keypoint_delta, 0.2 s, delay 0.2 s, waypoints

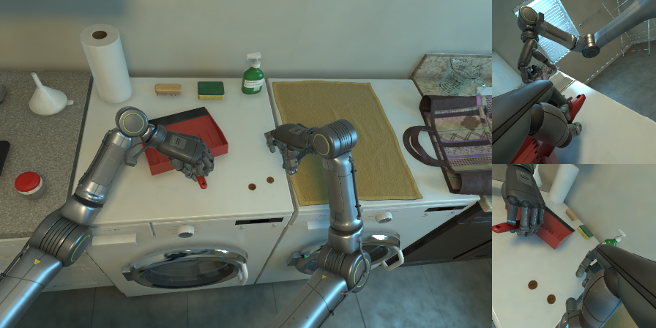R 185 752 532, 0 100 0, -53 0 85, 28, tips 19 24 128, 19 88 130, 7 52 88, -12 48 79, -25 46 72. L -46 822 499, 28 96 -7, -95 29 12, 0, tips 20 -52 145, 23 -50 74, 5 -62 141, -15 -73 145, -33 -76 131. Camera 1773, 10 82 56, 99 -12 0

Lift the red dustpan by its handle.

R500500499502500497497499505t500500500i500501500m500500500r500500500l501500501 L491467494495502509494503506t497495498i500500501m501507494r500500500l500500500
